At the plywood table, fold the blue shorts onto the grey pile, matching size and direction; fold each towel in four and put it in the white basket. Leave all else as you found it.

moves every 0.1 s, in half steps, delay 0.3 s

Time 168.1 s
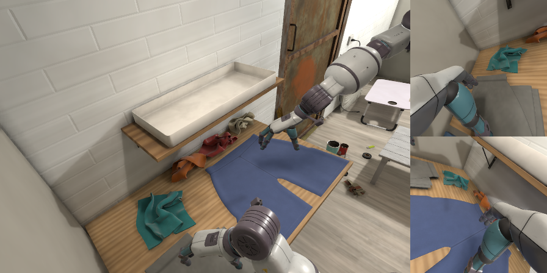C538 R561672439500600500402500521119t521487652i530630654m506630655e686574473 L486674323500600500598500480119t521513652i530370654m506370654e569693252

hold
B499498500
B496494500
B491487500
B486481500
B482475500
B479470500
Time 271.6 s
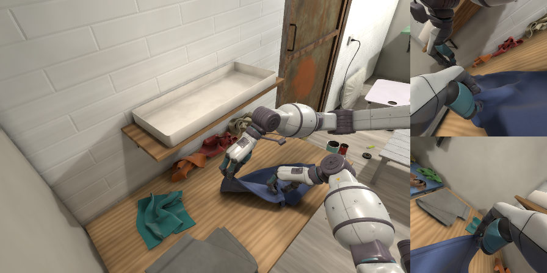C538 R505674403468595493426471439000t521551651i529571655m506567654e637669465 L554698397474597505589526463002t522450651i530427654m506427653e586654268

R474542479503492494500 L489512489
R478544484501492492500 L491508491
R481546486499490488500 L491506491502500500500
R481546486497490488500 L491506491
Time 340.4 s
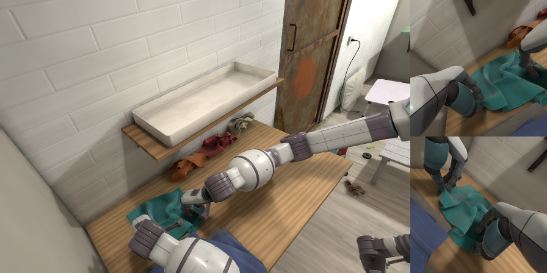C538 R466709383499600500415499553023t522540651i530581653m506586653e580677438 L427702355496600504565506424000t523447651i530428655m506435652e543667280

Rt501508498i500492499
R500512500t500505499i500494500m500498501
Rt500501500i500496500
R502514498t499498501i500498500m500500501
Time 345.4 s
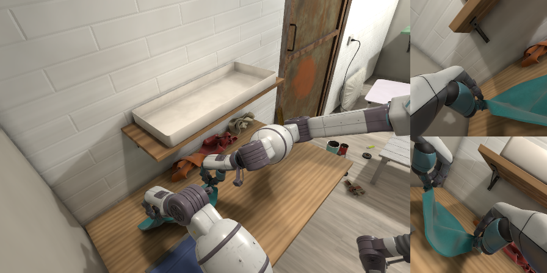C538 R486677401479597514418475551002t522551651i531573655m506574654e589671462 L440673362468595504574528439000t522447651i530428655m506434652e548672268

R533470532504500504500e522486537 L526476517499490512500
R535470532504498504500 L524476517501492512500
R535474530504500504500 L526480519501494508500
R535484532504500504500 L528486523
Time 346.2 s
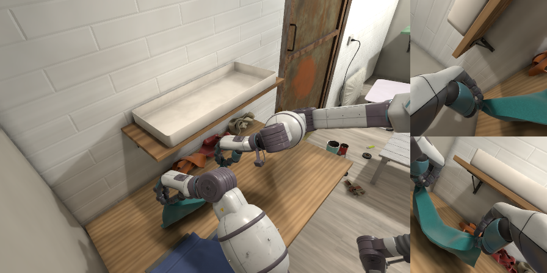C538 R500665415470594518420465549002t522551651i531573655m506574654e600669477 L450663370455589500576538448000t522447651i530428655m506434652e550677270

R535486534504500504500e535490534 L530490523
R537488534e535492532 L530488525500500502500
R537486534502500504500e539492532 L528490525502500502500
R535486532504500504500e537492530 L530490525502500502500
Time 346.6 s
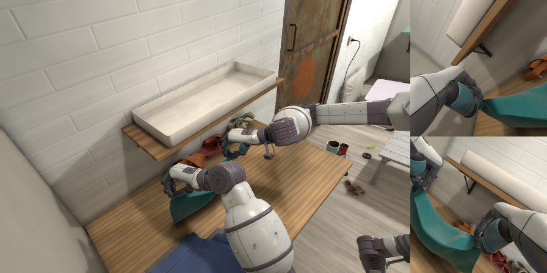C538 R507662421466592521422460548002t522551651i531573655m506574654e607667484 L456660375453588501575540448000t522447651i530428655m506434652e550678272

R535486532504502504500e537490530 L530488523
R535488532504502504500 L530488523502500502500
R535488532504500504500 L528488523502500502500
R533488530 L526490521
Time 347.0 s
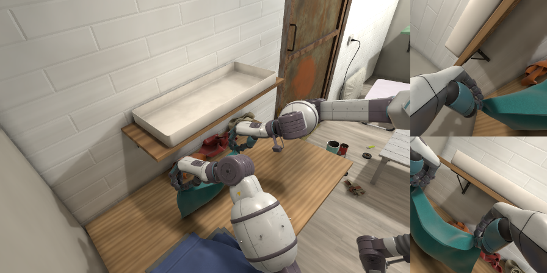C538 R516659429463590523423457547002t522551651i531573655m506574654e617665493 L463658381452588502575542448000t522447651i530428655m506434652e550679276

R522492520502500502500 L517492514500500502500
L507498507
Rm500490496
hold
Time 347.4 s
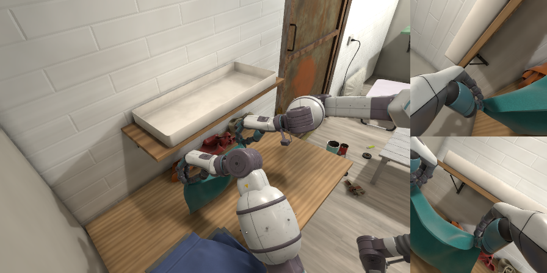C538 R522657435461589524424454546002t522551651i531573655m506574654e623664497 L468655385451587503574544449000t522447651i530428655m506434652e550680278

hold
hold
hold
hold
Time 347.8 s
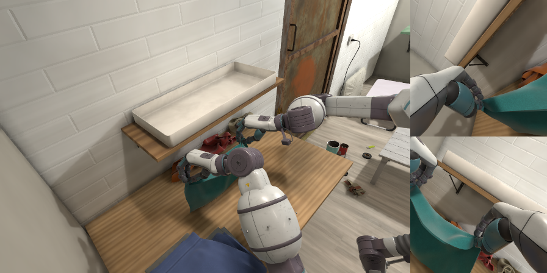C538 R522657435461589525425454546002t522551651i531573655m506574654e625664498 L468655385450587503574544449000t522447651i530428655m506434652e550680279

hold
hold
hold
hold
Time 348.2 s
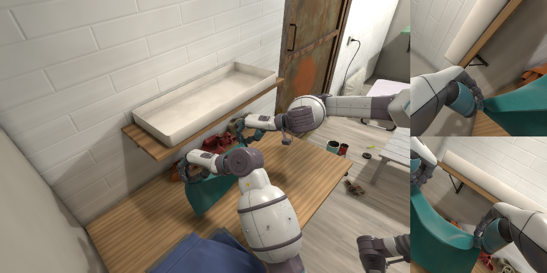C538 R522657435461589525425454546002t522551651i531573655m505574654e625664498 L468655385450587503574544449000t522447651i530428655m506434652e550680279

hold
hold
hold
hold
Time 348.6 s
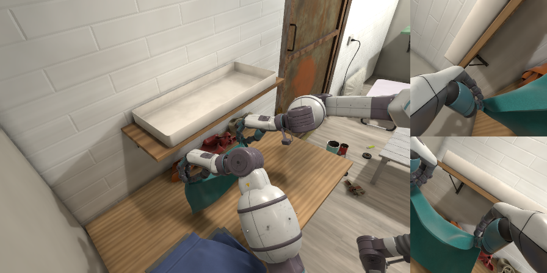C538 R522657435461589525425454546002t522551651i531573655m505574654e625664498 L468655385450587503574544449000t522447651i530428655m506434652e550680279

hold
hold
hold
hold
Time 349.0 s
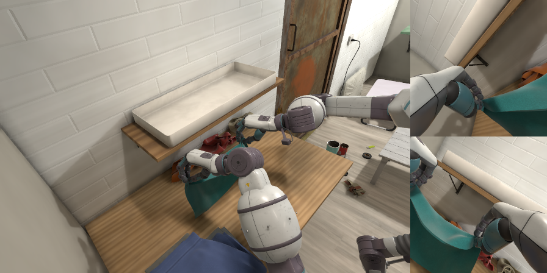C538 R522657435461589525425454546002t522551651i531573655m505574654e625664498 L468655385450587503574544449000t522447651i530428655m506434652e550680279

hold
hold
hold
hold
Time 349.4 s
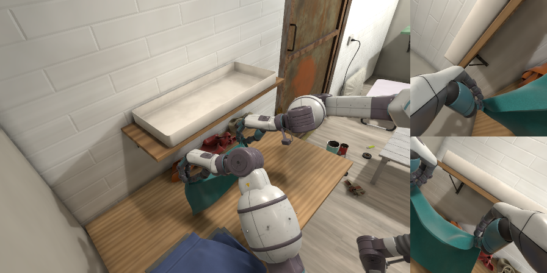C538 R522657435461589525425454546002t522551651i531573655m505574654e625664498 L468655385450587503574544449000t522447651i530428655m506434652e550680279

hold
hold
hold
hold
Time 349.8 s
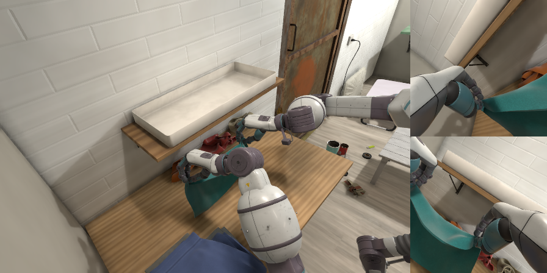C538 R522657435461589525425454546002t522551651i531573655m505574654e625664498 L468655385450587503574544449000t522447651i530428655m506434652e550680279

hold
hold
hold
hold
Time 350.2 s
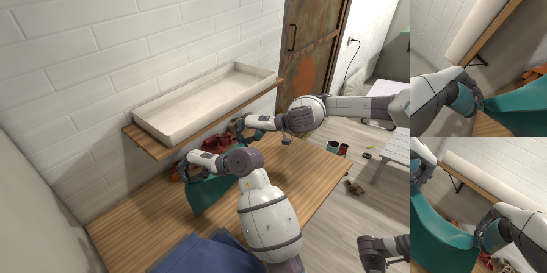C538 R522657435461589525425454546002t522551651i531573655m505574654e625664498 L468655385450587503574544449000t522447651i530428655m506434652e550680279

hold
hold
hold
hold
hold
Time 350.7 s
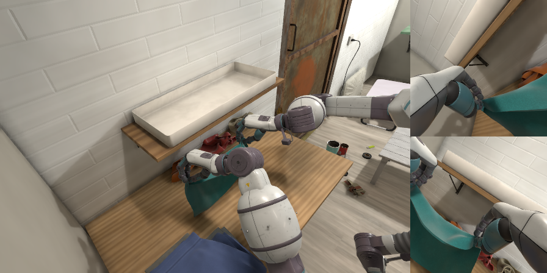C538 R522657435461589525425454546002t522551651i531573655m505574654e625664498 L468655385450587503574544449000t522447651i530428655m506434652e550680279

B495500497
B483500491
B467501483
B453502475
B444503471
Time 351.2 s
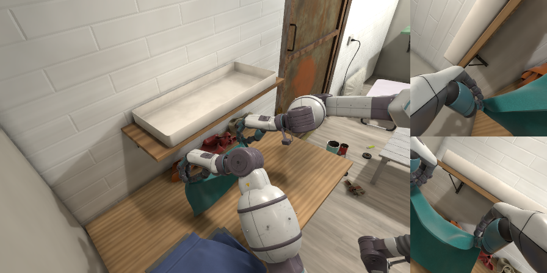C538 R523657436461589525425454547002t522551651i531573655m505574654e625664498 L469656386451587503574544448000t522447651i530428655m506434652e550680279

B442503470
B447502473
R494502499 B459501478
B475501486
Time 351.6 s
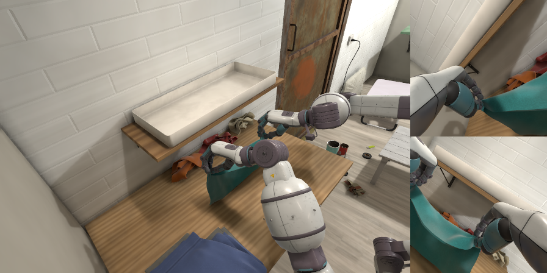C538 R550656441463589528428454552002t522551651i531573655m505574654e652663496 L493655395451587507570544443000t522447651i530428655m506434652e563680282

hold
hold
L490508501
hold
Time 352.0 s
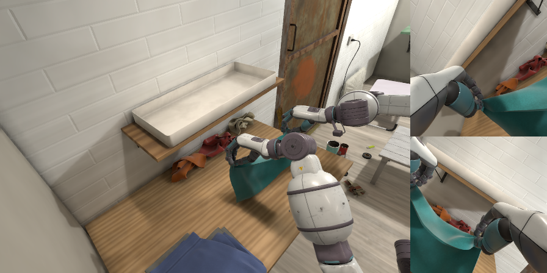C538 R571656444464588530432453556002t522551651i531573655m505574654e679664493 L511654401451586509566544439000t522447651i530428655m506434652e577680285

hold
hold
hold
hold
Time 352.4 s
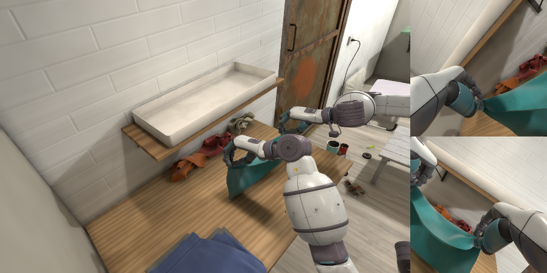C538 R568657444464589530431454556002t522551651i531573655m505574654e679664493 L509656401451587509567544439000t522447651i530428655m506434652e576680285

hold
hold
hold
hold
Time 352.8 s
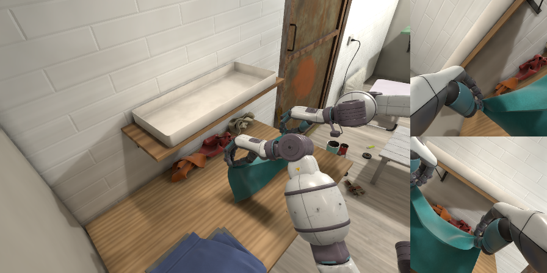C538 R569657444464589530431454556002t522551651i531573655m505574654e679664493 L509656401451587509566544439000t522447651i530428655m506434652e576680285

hold
hold
hold
hold
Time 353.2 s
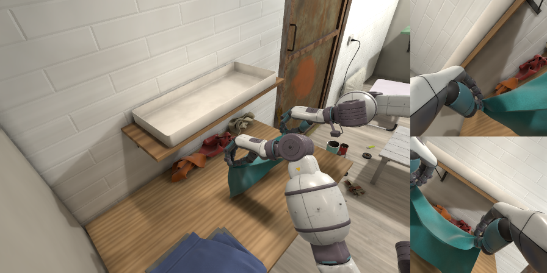C538 R569657444464589530431454556002t522551651i531573655m505574654e679664493 L509655401451587509566544439000t522447651i530428655m506434652e576680285

hold
hold
hold
hold
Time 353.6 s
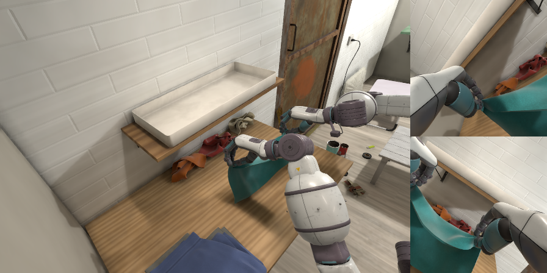C538 R569657444464589530431454556002t522551651i531573655m505574654e679664493 L509655401451587509566544439000t522447651i530428655m506434652e576680285

hold
hold
hold
hold
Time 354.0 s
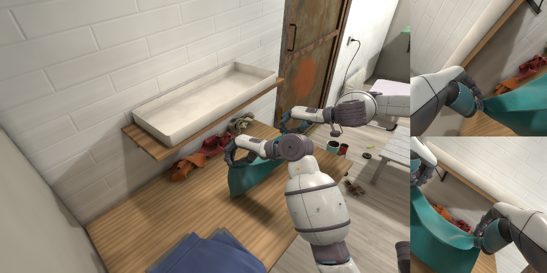C538 R569657444464589530431454556002t522551651i531573655m505574654e679664493 L509655401451587509566544439000t522447651i530428655m506434652e576680285

hold
hold
hold
hold
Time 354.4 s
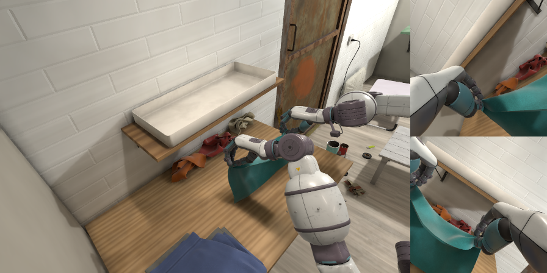C538 R569657444464589530431454556002t522551651i531573655m505574654e679664493 L509655401451587509566544439000t522447651i530428655m506434652e576680285

hold
hold
hold
hold
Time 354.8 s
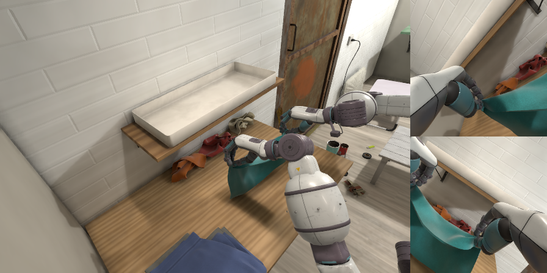C538 R569657444464589530431454556002t522551651i531573655m505574654e679664493 L509655401451587509566544439000t522447651i530428655m506434652e576680285

hold
hold
hold
hold
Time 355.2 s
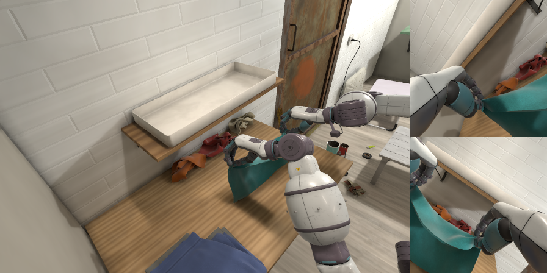C538 R569657444464589530431454556002t522551651i531573655m505574654e679664493 L509655401451587509566544439000t522447651i530428655m506434652e576680285

hold
hold
hold
hold
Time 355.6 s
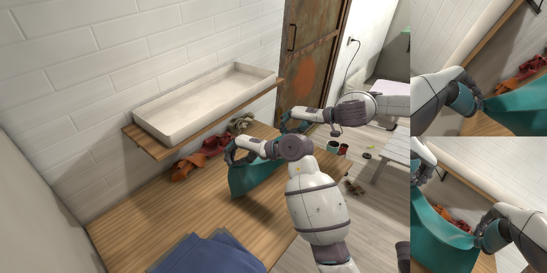C538 R569657444464589530431454556002t522551651i531573655m505574654e679664493 L509655401451587509566544439000t522447651i530428655m506434652e576680285

hold
hold
R495510510 L500504500500502498500
R488520519498502498500 L498506500500504496500
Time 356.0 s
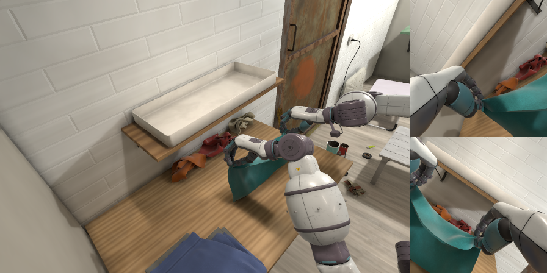C538 R569657444464589530431454556002t522551651i531573655m505574654e679664493 L509655401451587509566544439000t522447651i530428655m506434652e576680285

R485528525496502496500 L498508500501504494500
R485526525496502498500 L498508500503504494500
R487526525496502498500 L498510500503504494500
R488524523496502498500 L498508500501504494500
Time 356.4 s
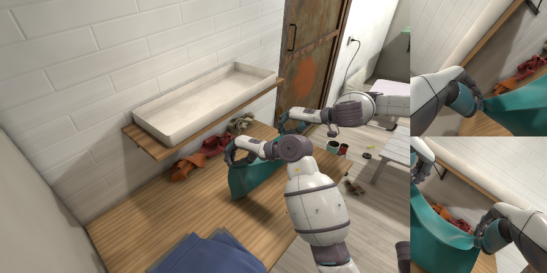C538 R567659446466589529431455557002t522551651i531573655m505574654e680664493 L509656401453588510566543438000t522447651i530428655m506434652e576680284

R484522522496502496500 L491510507499504494500
R480520522496502496500 L486514515499502494500
R478518522494500495500e500496502 L482518518499500494500
R480518522494500495500e500494502 L482518518499502494500
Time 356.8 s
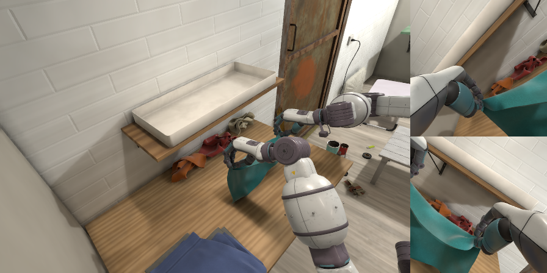C538 R565665451468591527431458559002t522551651i531573655m505574654e682665493 L509658401457590512566540437000t522447651i530428655m506434652e577681284

R479516524495500493500 L482516518499502494500
R480518522495500493500 L484516518499502494500
R480520522494500495500 L482520518497500494500
R482524520494500495500 L480524518497500494500
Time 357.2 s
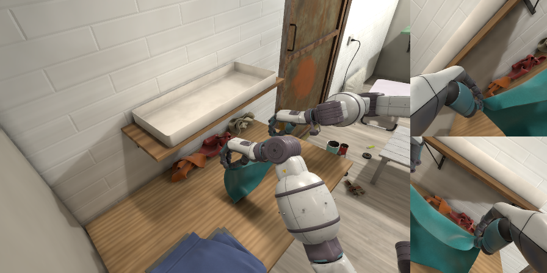C538 R560669456472593524430463561002t522551651i531573655m505574654e682665493 L506662405462592511567536435000t522447651i530428655m506434652e576680287

R482526520496500496500 L482524520497500494500
R482526520496500496500 L482526520497500494500
R480526518494500495500 L482526520497500494500
R480524520495500493500 L482526520497502494500
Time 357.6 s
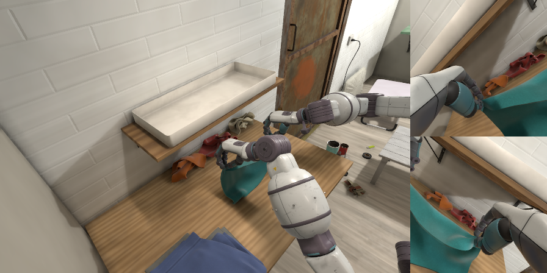C538 R556673460476595520428469562002t522551651i531573655m505574654e681666492 L502667409466594509569531435000t522447651i530428655m506434652e575678292

R482524520495500493500 L482524520497502494500
R482524520494500495500e496496500 L480524518497500494500
R482526520494500495500 L480526520497500494500
R482526520496500496500 L482526520497500494500
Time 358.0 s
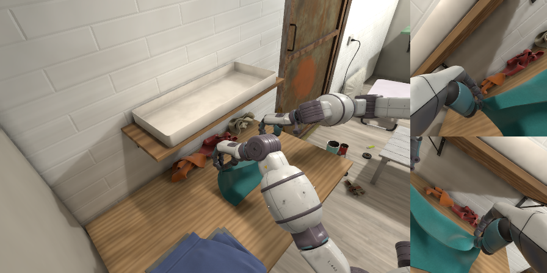C538 R552679464481597517427474563002t522551651i531573655m505573654e680667491 L498672413471595507570526433000t522447651i530428655m506434652e575677297

R482524518496500496500 L482524518
R484522518 L484520516498502496500
R484520516498500498500 L484520514500502496500t503474488
R486522515498500498500 L484520514500500496500
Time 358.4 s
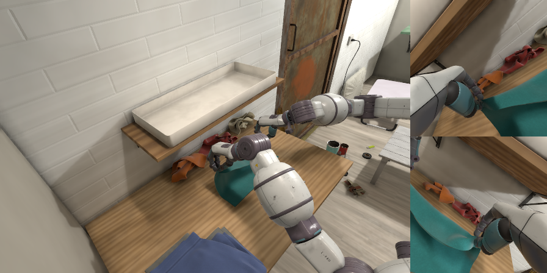C538 R549684468484598514426479564002t522551651i531573655m505573654e679667491 L494678417476597504571521433000t522447651i530428655m506434652e574675302

R484522514496500498500 L484524514500500496500
R484522516496500498500 L484522516498500496500
R484520518498500498500t504528487 L484524516498500496500
R486520517498500498500 L486522517500500496500
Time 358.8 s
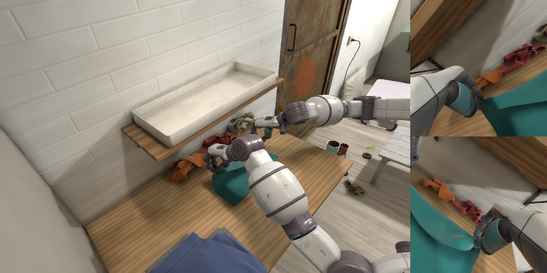C538 R546689471486598512426482564002t522551651i531573655m505573654e678668490 L491682420479598504571518432000t522447651i530428655m506434652e574674306

R486520515498500498500 L486522515500502496500
R486520515498500498500 L486518515500502496500
R491512509 L489512509
hold
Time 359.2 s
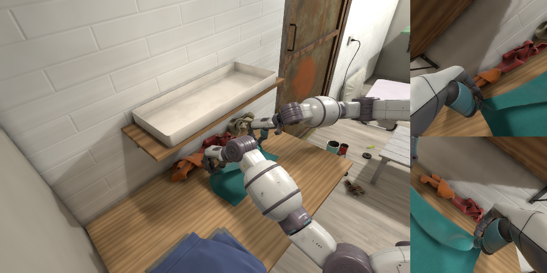C538 R543693475488599510425485564002t522551651i531573655m505573654e676669489 L488687423482598503572515432000t522447651i530428655m506434652e574673311

hold
hold
R500500500
hold
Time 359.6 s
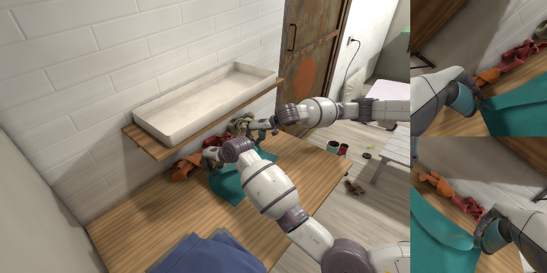C538 R541695476489599509425486565002t522551651i531573655m505573654e675669488 L486689425484599503571514431000t522447651i530428655m506434652e574672314

hold
hold
R507500495502500502500 L509500491502498502500
R511500489504500504500e515500508 L518500482506498505500e504522466
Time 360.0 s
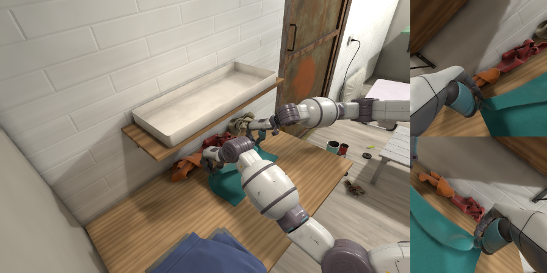C538 R541695476489599509425486565002t522551651i531573655m505573654e675669488 L487689425484599503571514431000t522447651i530428655m506434652e574672313

R516500486505500507500 L521502476505498507500
R514498485505500507500 L521500476505498507500
R513502487505500507500 L522502478505496507500
R513502489505500507500 L520500478507496507500
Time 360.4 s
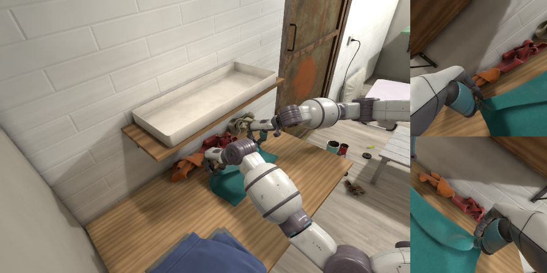C538 R542695475487598511425483564002t522551651i531573655m505573654e677670489 L489689423481598506572518433000t522447651i530428655m506434652e575675310

R513502487505500507500 L520502478507498507500
R514500485505500507500 L521502476505498507500
R514504485505500507500 L520508478504500504500
R513508487504500504500 L518514480504500502500
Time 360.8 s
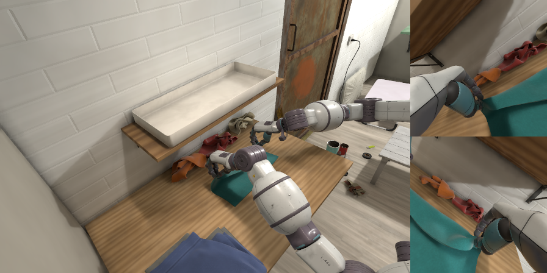C538 R545695473482597515426476563002t522551651i531573655m505573654e680671489 L493689418476597510572525435000t522447651i530428655m506434652e577681302

R513510487504500502500 L518516480504500502500
R511508487504500502500 L520518482504500502500
R513510487504500502500 L520516480502500504500
R514510485504500504500 L520518480502500504500
